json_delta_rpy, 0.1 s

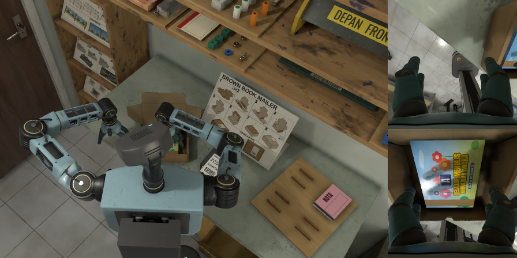R 464 -2 86, 1 0 -100, 3 -100 0, 112, tips 19 -73 127, 19 72 128, -19 74 126, -19 -73 127. L 444 230 119, 0 -1 -100, 3 -100 1, 112, tips 19 66 131, 19 -67 132, -19 -66 131, -19 66 131. Base. Camera -492 -96 1541, 58 -2 -82, 2 -100 4

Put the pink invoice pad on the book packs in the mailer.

{"right": {"position": {"x": -6.3, "y": -25.1, "z": 5.1}, "rotation": {"roll": 0.0, "pitch": 0.1, "yaw": -0.3}, "thumb": {"thumb_x": 0.0, "thumb_y": 1.1, "thumb_z": 0.6}, "index": {"index_x": 0.0, "index_y": -1.2, "index_z": 1.0}, "middle": {"middle_x": 0.0, "middle_y": -1.4, "middle_z": 1.0}, "ring": {"ring_x": 0.0, "ring_y": 0.8, "ring_z": 1.0}}}
